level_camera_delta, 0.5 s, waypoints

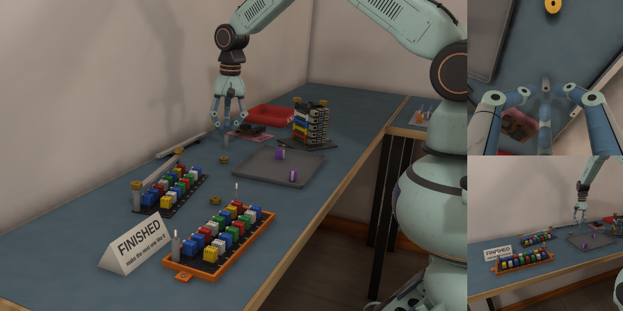R -1 395 1366, -1 100 0, -89 -1 45, 27, tips 0 -22 146, 19 11 147, -19 11 147. Base. Camera 465, 2 34 94, 100 -5 0

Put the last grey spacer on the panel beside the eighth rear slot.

R498528498500500500498t500502500i498499500m502499500 B500500500
